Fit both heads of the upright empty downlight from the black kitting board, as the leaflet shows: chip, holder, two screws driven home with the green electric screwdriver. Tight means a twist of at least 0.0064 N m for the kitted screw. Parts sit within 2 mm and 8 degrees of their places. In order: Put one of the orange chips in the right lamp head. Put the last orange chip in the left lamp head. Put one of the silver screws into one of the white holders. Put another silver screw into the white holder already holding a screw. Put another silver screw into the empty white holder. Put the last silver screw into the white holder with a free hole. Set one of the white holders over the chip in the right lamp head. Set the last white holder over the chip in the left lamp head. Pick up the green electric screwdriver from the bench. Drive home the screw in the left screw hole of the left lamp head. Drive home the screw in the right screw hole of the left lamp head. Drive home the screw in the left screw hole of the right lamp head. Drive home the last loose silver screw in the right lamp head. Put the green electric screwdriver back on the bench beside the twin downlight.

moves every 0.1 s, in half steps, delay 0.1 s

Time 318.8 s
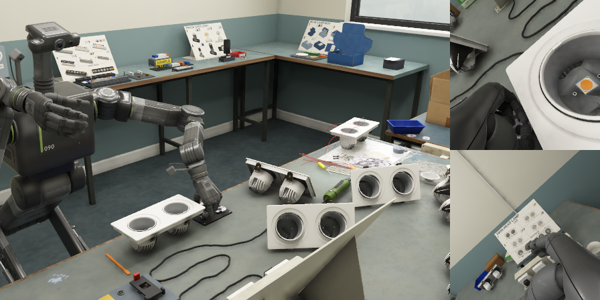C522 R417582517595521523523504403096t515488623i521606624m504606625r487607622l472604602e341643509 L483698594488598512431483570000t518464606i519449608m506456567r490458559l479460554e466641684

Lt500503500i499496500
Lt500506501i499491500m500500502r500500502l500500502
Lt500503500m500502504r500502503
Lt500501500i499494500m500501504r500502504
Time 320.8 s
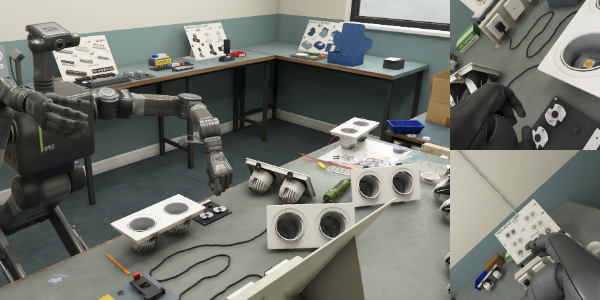C522 R417582517595521523523504403096t515488623i521606624m504606625r487607622l472604602e341643509 L494679605498600503465497594006t518468607i518438608m506457574r491460566l479461560e463631700

L514478519492520496500
L507486510497512497500
hold
L498498501500502500500
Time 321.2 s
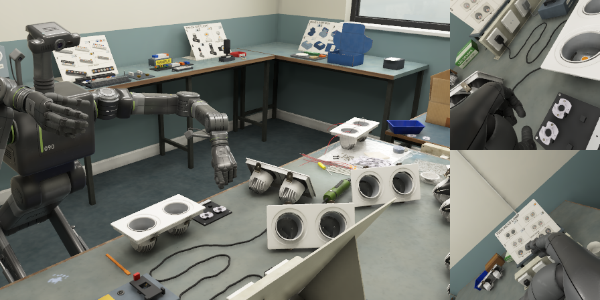C522 R417582517595521523523504403096t515488623i521606624m504606625r487607622l472604602e341643509 L497676607500600499475501597006t518468607i518438608m506457574r491460566l479461560e462631703

L498498501
hold
hold
Lt500503504i499496506
Lt500515514i497483515
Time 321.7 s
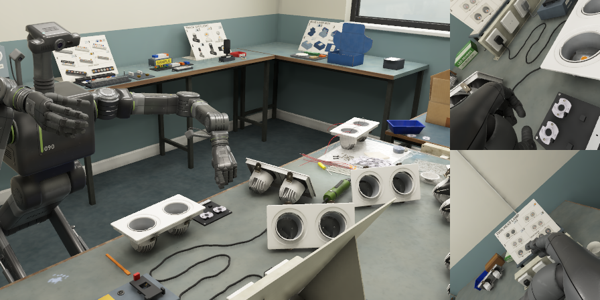C522 R417582517595521523523504403096t515488623i521606624m504606625r487607622l472604602e341643509 L497676607500600499475501597007t518469607i517437609m506457574r491460566l479461560e462631703

Lt500528517i497467516
Lt500534512i499467509
Lt499527504i500476501
Lt498516499i501489498
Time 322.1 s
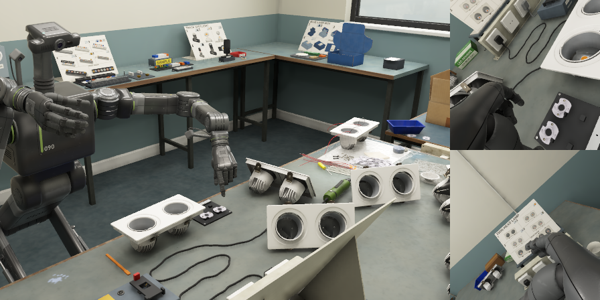C522 R417582517595521523523504403096t515488623i521606624m504606625r487607622l472604602e341643509 L497676607500600499475501597056t518500625i515401625m506456574r491460566l479461560e462631703

Lt498508498
hold
hold
hold
hold
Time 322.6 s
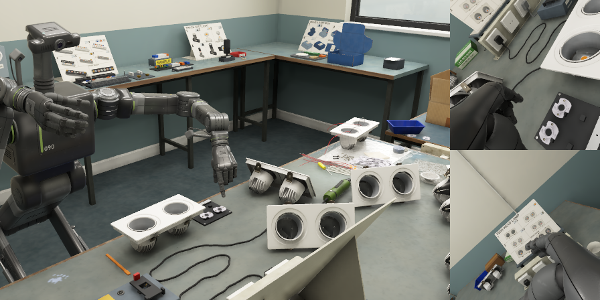C522 R417582517595521523523504403096t515488623i521606624m504606625r487607622l472604602e341643509 L497676607500600499475501597070t515512623i515398625m506456574r491460566l479461560e462631703

hold
L496498501t500489502i500505501
L496500501500502500500t500484502i500511501
L496504501t500484501i500510500
L497506499500504500500t500488500
L497506499t500489500i500507499
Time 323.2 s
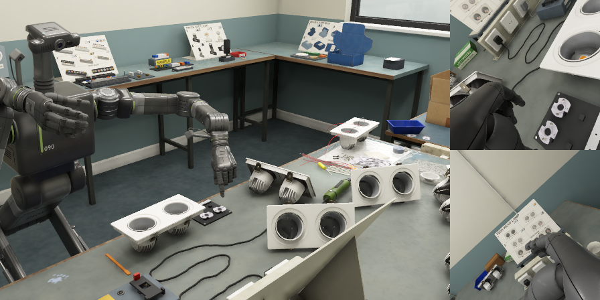C522 R417582517595521523523504403096t515488623i521606624m504606625r487607622l472604602e341643509 L497677607500600499476501597048t516496625i515410626m506456574r491460566l479461560e462631703

L497506499t500487500i500511500
L498506501t500488500i500512500
L498506501t500491500i500511500
L498504501t500501500i500501500
